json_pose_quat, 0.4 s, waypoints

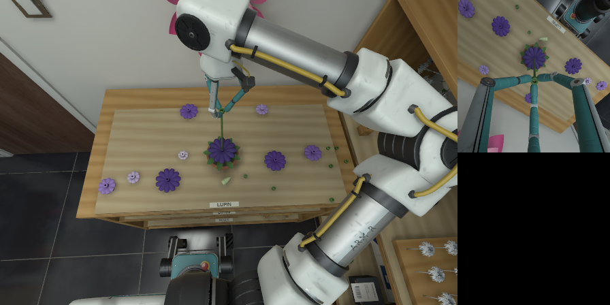R 512 -152 1112, 0 0 -100, -11 99 0, 12, tips 0 -11 199, 12 7 200, -10 6 199. Base. Camera 175 -148 1587, 40 -3 -91, -4 -100 2
{"arm": {"position": [0.512, -0.152, 1.112], "rotation": [0.001, 0.056, -0.998, 0.000], "gripper": 0.012, "thumb": [0.000, -0.011, 0.199], "index": [0.012, 0.007, 0.200], "middle": [-0.010, 0.006, 0.199]}, "base": [0.000, 0.000, 0.000]}

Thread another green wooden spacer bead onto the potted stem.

{"arm": {"position": [0.512, -0.152, 1.042], "gripper": 0.000, "thumb": [0.000, -0.008, 0.198], "index": [0.006, 0.004, 0.198], "middle": [-0.006, 0.005, 0.198]}, "base": [0.000, -0.001, 0.000]}
